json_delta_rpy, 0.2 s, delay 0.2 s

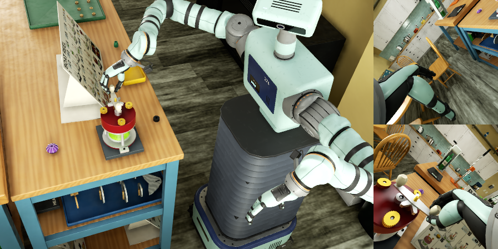R 580 -202 182, 15 6 -99, 99 -7 14, 13, tips 13 27 104, 20 53 105, 6 53 104. L 356 448 248, 0 0 -100, -100 0 0, 81, tips 13 10 103, 18 -89 104, 3 -90 105. Base. Camera 841 877 1188, -32 -61 -73, -92 39 8

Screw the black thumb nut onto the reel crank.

{"right": {"position": {"x": -25.2, "y": 4.1, "z": 27.1}, "rotation": {"roll": -0.5, "pitch": 0.6, "yaw": 5.3}, "grip": 0.39, "thumb": {"thumb_x": -0.1, "thumb_y": -2.2, "thumb_z": 0.1}, "index": {"index_x": 0.0, "index_y": 2.2, "index_z": 1.0}, "middle": {"middle_x": 0.0, "middle_y": 2.7, "middle_z": 1.0}}}
